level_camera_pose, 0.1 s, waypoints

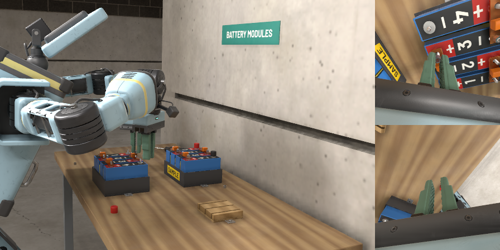R -103 297 1193, 0 100 0, -38 0 -92, 13. L -174 356 1499, -1 100 1, -100 -1 9, 9. Base. Camera 495, 0 17 98, 100 -3 0
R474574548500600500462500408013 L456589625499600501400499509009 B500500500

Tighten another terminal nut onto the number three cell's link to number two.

R474574548499600501462500408013 L456589625500600500401500510000 B500501500
